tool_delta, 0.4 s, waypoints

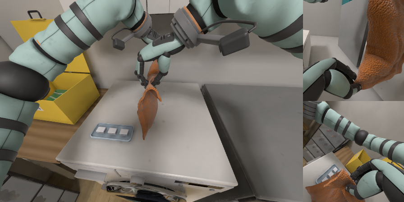R -6 135 217, -12 99 8, -99 -13 11, 2, tips 14 34 103, 18 49 105, 4 49 104. L 13 138 398, -6 81 58, -98 -15 11, 1, tips 13 -34 103, 17 -49 105, 3 -48 104. Base. Head 6 24. Camera 468, -2 66 75, 100 3 0

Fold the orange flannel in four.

R515510470496500499498t501512495i499490496m500496498 L498508467497500502499t501488495i500510496m500503499 B500500500 E500500
